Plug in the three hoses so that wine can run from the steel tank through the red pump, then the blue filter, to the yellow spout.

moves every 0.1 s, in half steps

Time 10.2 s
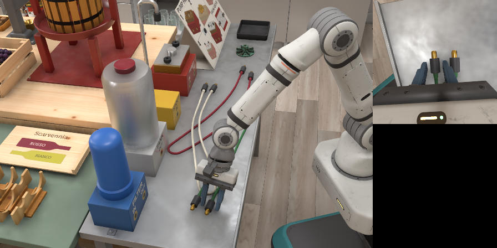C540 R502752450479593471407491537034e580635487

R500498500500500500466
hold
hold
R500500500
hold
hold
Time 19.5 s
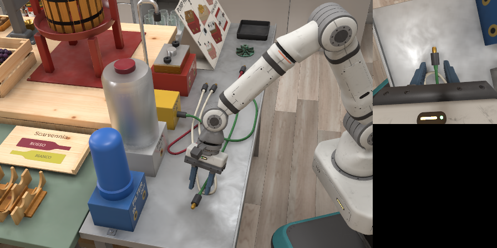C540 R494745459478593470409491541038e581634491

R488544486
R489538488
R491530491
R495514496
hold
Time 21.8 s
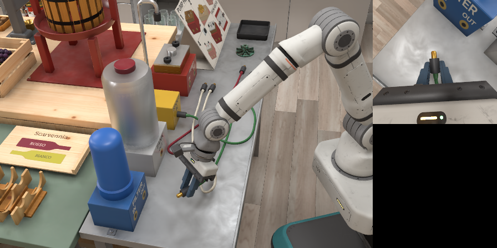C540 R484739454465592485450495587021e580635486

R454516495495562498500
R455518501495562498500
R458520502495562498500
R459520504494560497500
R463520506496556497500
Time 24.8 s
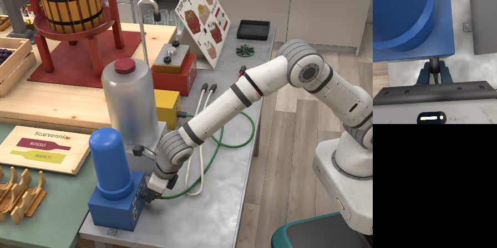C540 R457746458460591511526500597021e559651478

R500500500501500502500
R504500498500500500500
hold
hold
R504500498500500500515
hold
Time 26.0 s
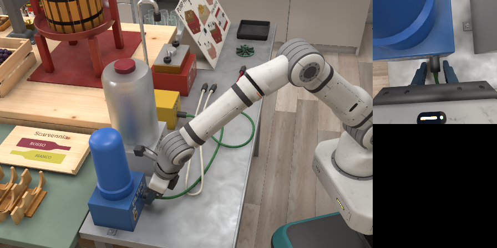C540 R458745458460591511526500597036e561650478

R545420521498520501500
R554424551498530501493
R553444587496536502500
R548470613496540500500
R542492627496542500500
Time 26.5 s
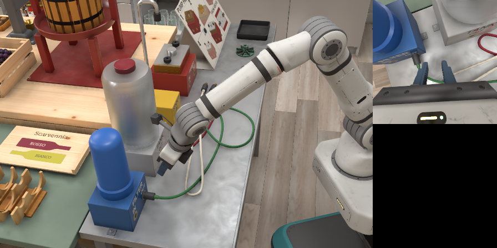C540 R470729473462591518549503587029e574639485

R541498630497542499500
R540498631498540501500
R540498631498540501500
R540498631498540501500
R540498628496540502500
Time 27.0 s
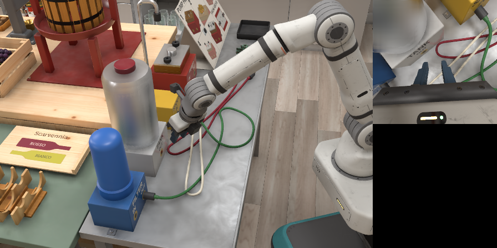C540 R481729505469591528576506565029e581634496

R540498628496540502500
R540498628498540501500
R540498631498540501500
R540500631498542501500
R541498630496542502500
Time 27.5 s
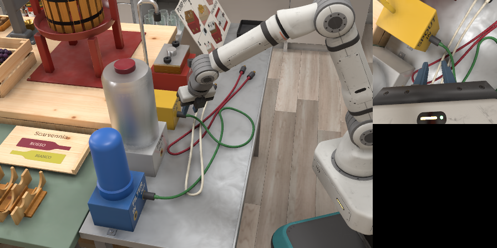C540 R491729537478591534593509535029e585632505

R540498628498540501500
R540498626498540501500
R540500626498540501500
R538504627496540502500
R535514626496538502500
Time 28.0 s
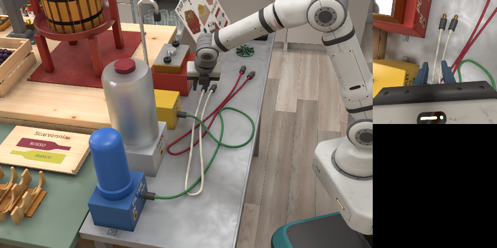C540 R501729569490592537599511500029e584634516

R527536615498538501500
R518556599498536501500
R509560572498528501500
R504548546500518500500
R501526520
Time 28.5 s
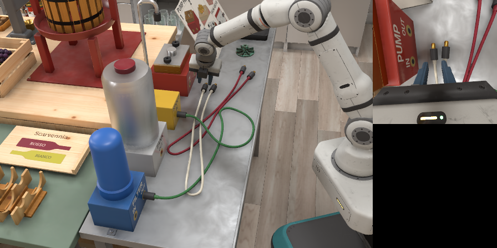C540 R505740591499593536596511474029e576641528

hold
hold
hold
hold
R499512507
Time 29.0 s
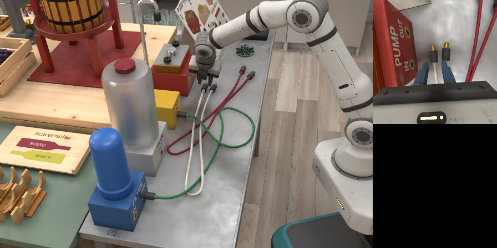C540 R505741591499593537596511473029e575642528

R498524517
R498538522500498500500
R498542522
R499538516
R500530513
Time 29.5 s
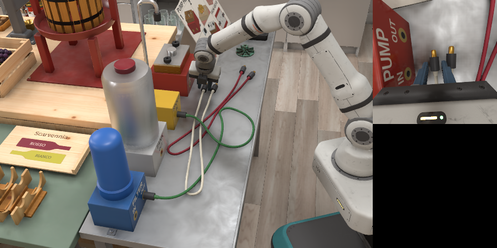C540 R504750596499593537596511474029e571646532

R499514507
R501504502
hold
R500500500500500500472
hold
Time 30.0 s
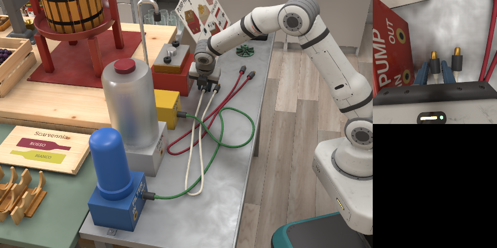C540 R504752597499593537596511474029e570646533

hold
hold
hold
hold
hold
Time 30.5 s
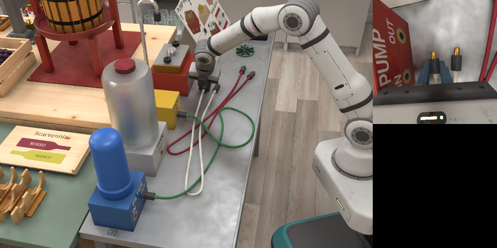C540 R504752597499593537596511474021e570646533

hold
hold
R505470493500496500500
R511440483500488500500
R515410460502472499500
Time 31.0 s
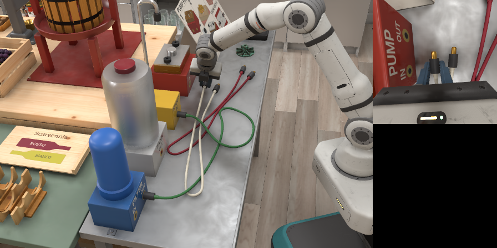C540 R506744594497593537597512479021e574643531

R509408436503458496500
R495426405503450496500
R483456382503448496500
R473484372500446496500
R468496367500446496500
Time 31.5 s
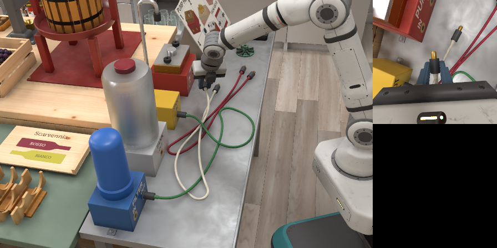C540 R503731568484592535597508523021e586633517

R468502367500446496500
R467502366503446496500
R467502366503446496500
R467502366501446497500
R467502366501448497500
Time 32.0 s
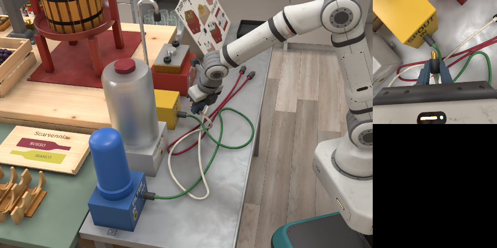C540 R495732535473593526576504565021e589630507

R467502366501446497500
R463508366500446496500
R460518372500446496500
R451540390501448497500
R448560414501452497500
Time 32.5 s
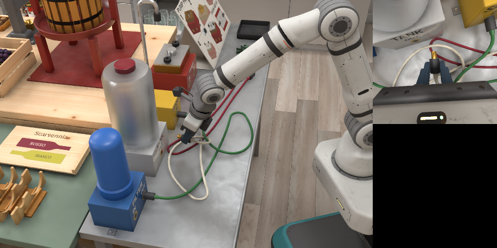C540 R485737504467593514539500592021e584632499

R453564446501464497500
R463552472499478498500
R479528491500490500500
hold
R500502500
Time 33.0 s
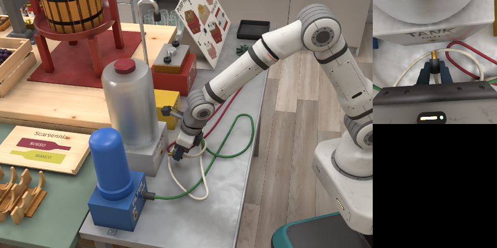C540 R479746499467594509526500597021e574638497

hold
hold
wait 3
R490496503499500503500
R480496506
R473496510
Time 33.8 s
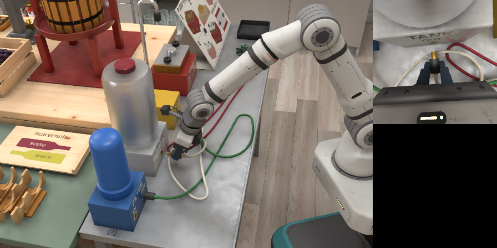C540 R477746499466593509526500597021e573638497

R475498509
R479500507
R482500505
R484500504
R482498505
